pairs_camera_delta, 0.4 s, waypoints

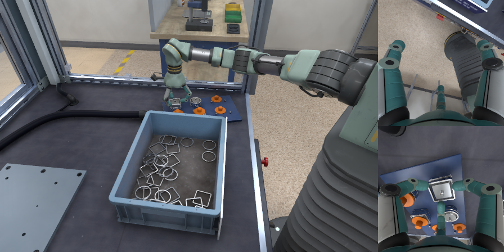R -63 -109 1136, -2 79 62, 57 -50 66, 50, tips 0 -35 137, 29 16 135, -27 16 134. L 304 231 228, 1 76 65, -74 -44 51, 142, tips 0 82 147, 71 -41 147, -71 -41 147. Base. Camera 703, 0 -76 -65

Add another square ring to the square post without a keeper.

R: position x=+1 y=+6 z=+6 grip=+1 thumb thumb_x=+0 thumb_y=-2 thumb_z=+2 index index_x=+1 index_y=+0 index_z=+2 middle middle_x=-1 middle_y=+0 middle_z=+2 | L: position x=+0 y=+0 z=+0
